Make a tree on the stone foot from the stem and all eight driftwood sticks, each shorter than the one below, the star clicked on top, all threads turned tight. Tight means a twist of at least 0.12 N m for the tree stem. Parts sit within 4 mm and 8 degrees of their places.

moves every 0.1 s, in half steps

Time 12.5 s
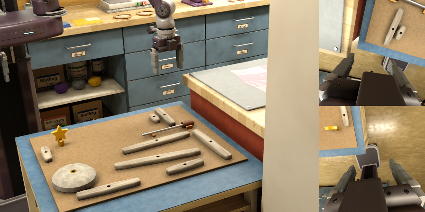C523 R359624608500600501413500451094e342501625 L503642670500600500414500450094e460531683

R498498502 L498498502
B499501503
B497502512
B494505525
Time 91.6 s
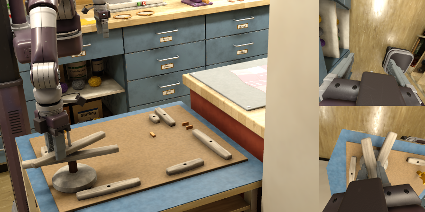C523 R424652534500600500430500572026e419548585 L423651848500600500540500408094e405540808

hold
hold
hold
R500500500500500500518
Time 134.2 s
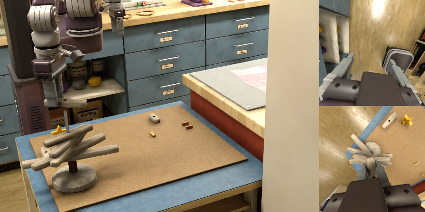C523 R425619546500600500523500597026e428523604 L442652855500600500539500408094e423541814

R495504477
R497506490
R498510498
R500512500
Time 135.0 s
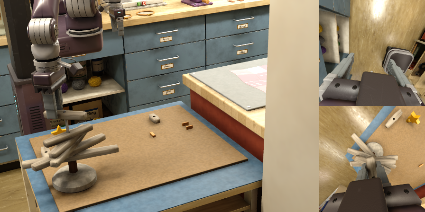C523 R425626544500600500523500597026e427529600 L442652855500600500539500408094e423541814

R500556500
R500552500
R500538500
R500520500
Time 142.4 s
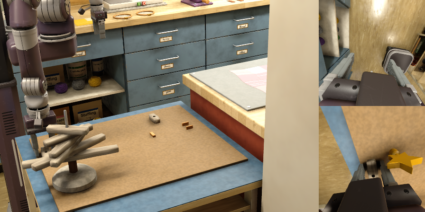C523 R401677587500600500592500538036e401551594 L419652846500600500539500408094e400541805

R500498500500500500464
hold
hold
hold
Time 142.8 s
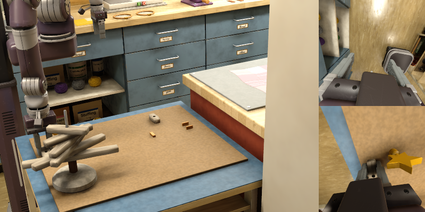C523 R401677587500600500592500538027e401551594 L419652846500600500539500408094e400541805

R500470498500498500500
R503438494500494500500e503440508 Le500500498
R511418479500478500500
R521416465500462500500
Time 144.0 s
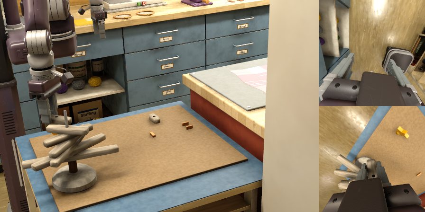C523 R415638563500600499532501595027e412523602 L419652846500600500539500408094e400541805

R537428439500440500500
R537428437502442500500
R534434442502448500500
R529444454500456500500
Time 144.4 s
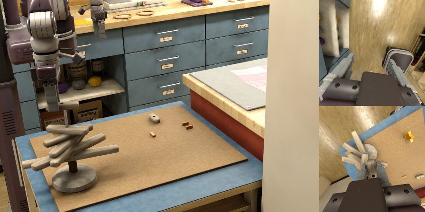C523 R424622549500600500487500599027e415520601 L419652846500600500539500408094e400541805

R518464470500472500500
R506484487500488500500
hold
hold
hold
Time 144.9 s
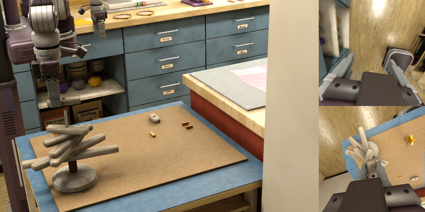C523 R425619547500600500478500598027e416519601 L419652846500600500539500408094e400541805

R500500500
R501500496
R502500484
R504500472
R504502472
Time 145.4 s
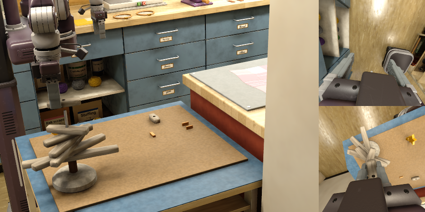C523 R426619544500600500478500598027e417521599 L419652846500600500539500408094e400541805

R503504480
R501508490
R501510496
R500514500
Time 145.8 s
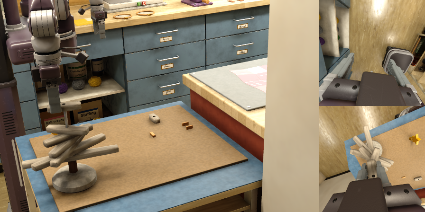C523 R426621541500600500478500598027e417523596 L419652846500600500539500408094e400541805

R500518502
R500534502
R500546500
R498550500
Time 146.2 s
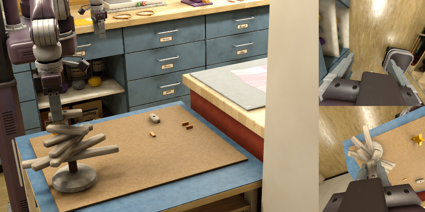C523 R426628541500600500478500598027e417527594 L419652846500600500539500408094e400541805

R498542500
R500526500
hold
hold
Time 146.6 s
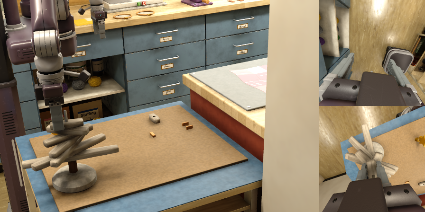C523 R426633541500600500478500598027e418530592 L419652846500600500539500408094e400541805

hold
R500500502500500500517
hold
hold
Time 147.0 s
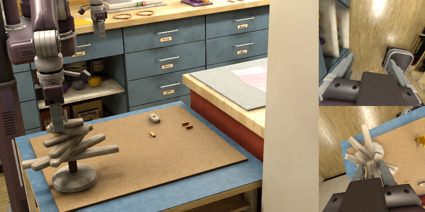C523 R426634541500600500478500598044e418530592 L419652846500600500539500408094e400541805

hold
R498492500
R498468500
R497442506
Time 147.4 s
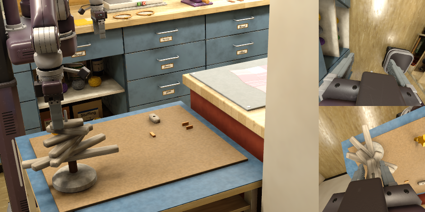C523 R426629541500600500478500598044e417529593 L419651846500600500539500408094e400541805

R494424527
R490426553
R490454583500496500500
R498486601502488500500
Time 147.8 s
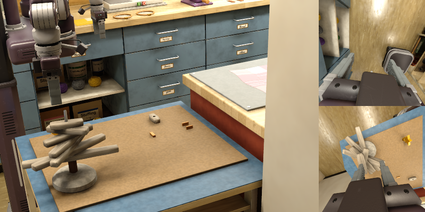C523 R425618551500600499478501597044e416517604 L419651846500600500539500408094e400541805

R522514602502476500500
R545532593502466500500
R561544585502458500500
R567548580502452500500
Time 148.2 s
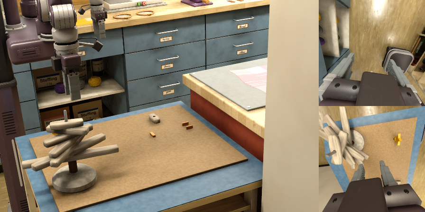C523 R433623571500600499457501590044e420513613 L419652846500600500539500408094e400541805

R570548579502448498500
R572548579502448498500
R570548579502446498500
R570548579502444498500
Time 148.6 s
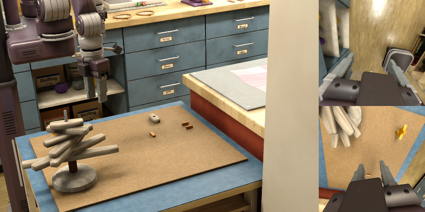C523 R449634589500600500424500564044e429516617 L419652846500600500539500408094e400541805

R570548577500444498500
R570548577500442498500
R568548578502442498500
R568546578502442498500
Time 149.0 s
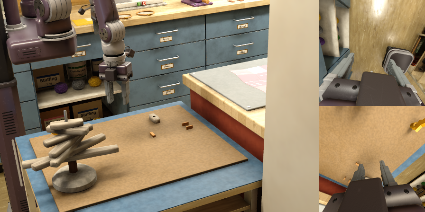C523 R461643602500600500406500534044e442521621 L419652846500600500539500408094e400541805

R568546578502442498500
R568546576500442498500
R570548577500444498500
R570548579502444498503
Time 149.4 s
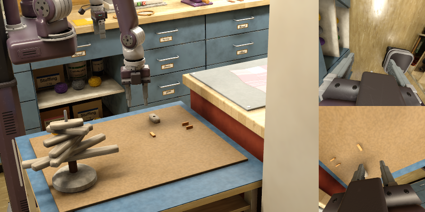C523 R477654620499600499401499489045e456530629 L419652846500600500539500408094e400541805

R568548578502446498500
R564544574502450498500
R552536562502460498500
R538526546502472498500
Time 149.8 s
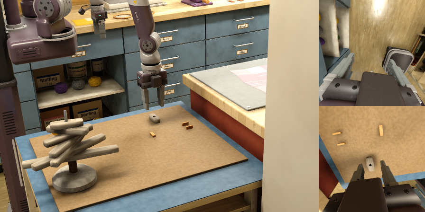C523 R488662633499600500408499460047e466539638 L419652846500600500539500408094e400541805

R521514525502484498500
hold
hold
hold
